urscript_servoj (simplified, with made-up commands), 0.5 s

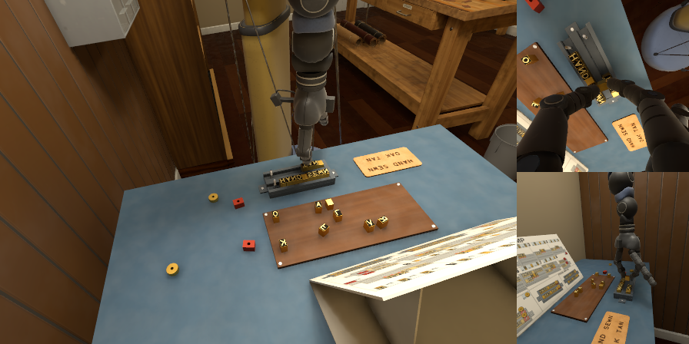R joints -6 109 -63 127 -20 -16 12, 222 -654 87, 0 0 -100, -5 100 0, 64, tips 0 -17 177, 15 15 178, -15 125 156. Torso joints 885. Base. Camera 353 -1179 528, -34 65 -68, 92 38 -10
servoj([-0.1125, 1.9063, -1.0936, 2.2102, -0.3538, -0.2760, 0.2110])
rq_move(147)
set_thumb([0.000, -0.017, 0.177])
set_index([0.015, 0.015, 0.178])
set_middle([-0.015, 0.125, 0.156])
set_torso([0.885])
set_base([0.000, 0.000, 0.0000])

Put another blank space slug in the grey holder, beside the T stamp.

servoj([-0.1291, 1.8836, -1.1268, 2.1955, -0.3097, -0.2874, 0.1031])
rq_move(172)
set_thumb([0.000, -0.010, 0.174])
set_index([0.015, 0.002, 0.173])
set_middle([-0.015, 0.127, 0.155])
set_base([0.000, 0.000, -0.0004])
